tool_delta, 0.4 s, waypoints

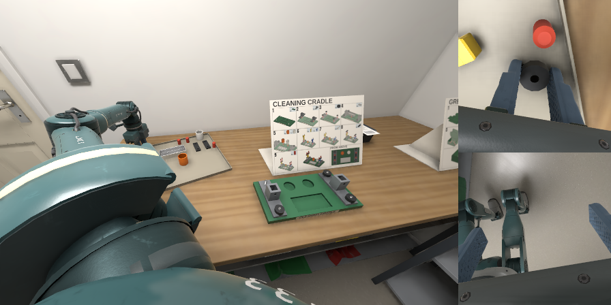R 435 139 -134, 0 100 0, 65 0 -76, 110. L -418 443 604, 0 100 0, 10 0 100, 29. Base. Head 49 37. Camera 460, 0 60 80, 100 0 0

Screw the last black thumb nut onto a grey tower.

R500500500 L499500498500500500494 B500500500
